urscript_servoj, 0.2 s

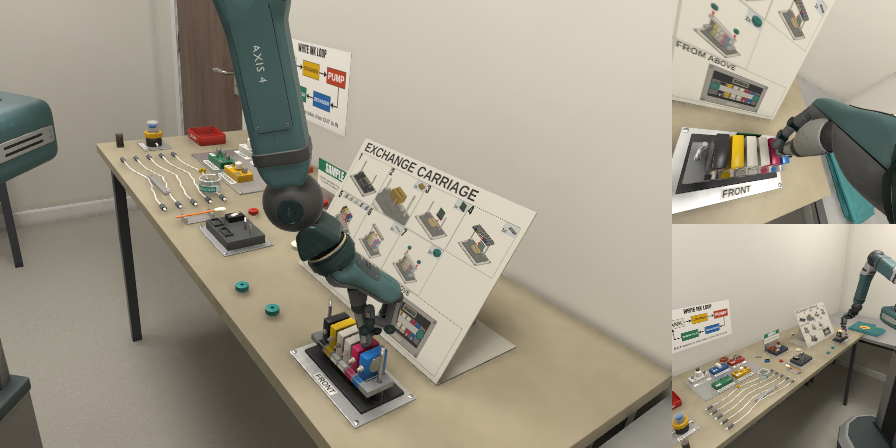R joints 85 59 108 -24 0, 123 -533 90, 0 0 -100, 9 -100 0, 0, tips 10 45 125, 22 48 123, 6 45 67. Torso joints 835. Base. Camera -479 -528 541, 90 8 -42, 12 -99 7
servoj([1.4812, 1.0344, 1.8852, -0.4189, -0.0019])
rq_move(255)
set_thumb([0.010, 0.045, 0.125])
set_index([0.022, 0.048, 0.123])
set_middle([0.006, 0.045, 0.067])
set_torso([0.835])
set_base([0.000, 0.000, 0.0000])

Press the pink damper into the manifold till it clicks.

servoj([1.4786, 1.0043, 1.9120, -0.4206, 0.0012])
set_thumb([0.010, 0.046, 0.125])
set_middle([0.006, 0.044, 0.068])
set_base([0.000, 0.000, 0.0001])
